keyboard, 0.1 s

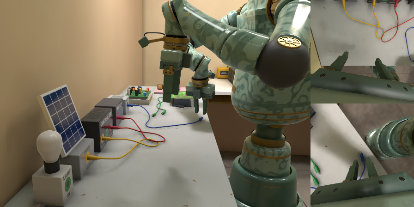R 199 312 1073, 11 97 20, 87 0 -49, 24. L 46 157 699, -5 100 3, 30 -2 95, 80. Base. Camera 358, 0 26 97, 100 -1 0

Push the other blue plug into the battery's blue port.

R> f8 w1
